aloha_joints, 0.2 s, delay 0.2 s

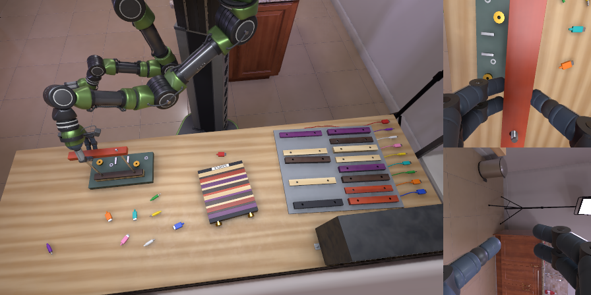R joints 50 -20 135 0 -80 0, 359 -552 967, 62 -74 -26, 17 -20 97, 34, tips 0 -26 146, 12 25 146, -12 25 146. L joints -40 57 68 142 101 49, 644 -154 1121, 3 1 -100, 91 42 3, 22, tips 0 20 145, 12 -19 146, -12 -19 146. Torso joints 608. Base. Camera 878 432 1923, -45 -15 -88, -32 95 0
[-0.693, 0.993, 1.191, 2.478, 1.764, 0.855, 0.18, 0.000, 0.020, 0.145, 0.012, -0.019, 0.146, -0.012, -0.019, 0.146, 0.875, -0.349, 2.356, 0.002, -1.395, -0.006, 0.27, 0.000, -0.026, 0.146, 0.012, 0.025, 0.146, -0.012, 0.025, 0.146, 0.608, 0.000, 0.000, 0.000]

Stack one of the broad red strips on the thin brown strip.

[-0.683, 0.933, 1.156, 2.517, 1.699, 0.913, 0.06, 0.000, 0.001, 0.138, 0.012, -0.002, 0.139, -0.012, -0.003, 0.140, 0.875, -0.349, 2.355, 0.003, -1.394, -0.006, 0.27, 0.000, -0.026, 0.145, 0.012, 0.024, 0.146, -0.012, 0.024, 0.146, 0.608, 0.000, 0.000, 0.000]
